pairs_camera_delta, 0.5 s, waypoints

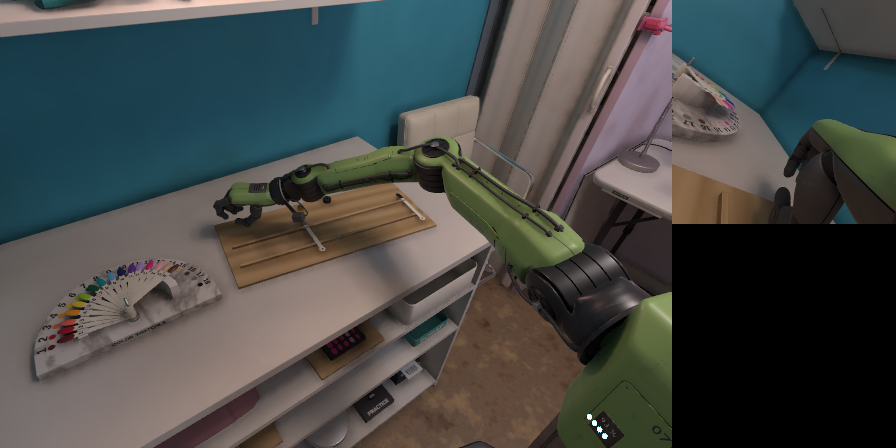R -256 -8 938, -56 58 58, -83 -38 -42, 6, tips 18 32 107, 18 63 108, 7 43 74, -10 40 66. Base. Camera 659, 4 -77 -64

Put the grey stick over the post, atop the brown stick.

position x=+39 y=+34 z=-20 rotation rx=-2.1 ry=+7.1 rz=-34.8 grip=-1 thumb thumb_x=+0 thumb_y=+0 thumb_z=+0 index index_x=+0 index_y=+0 index_z=+0 middle middle_x=+0 middle_y=+0 middle_z=+0 ring ring_x=+0 ring_y=+0 ring_z=+0 | base forward=-1 left=+0 turn_left=+0.0
